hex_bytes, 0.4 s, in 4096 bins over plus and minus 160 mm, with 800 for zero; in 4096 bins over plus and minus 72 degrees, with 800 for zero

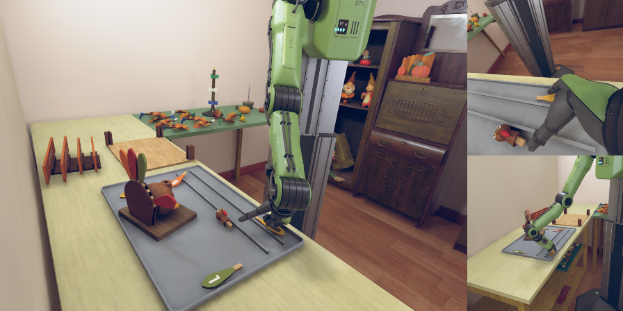R 95 457 650, -63 70 34, 73 38 57, 72, tips 15 -12 123, 16 107 123, 7 43 74, -10 40 66. Base. Camera 495, 2 37 93, 100 -6 0

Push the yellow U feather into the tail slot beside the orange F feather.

7E87BE8158068107FA4028008008007FA7F17FD800800800800800800800800800
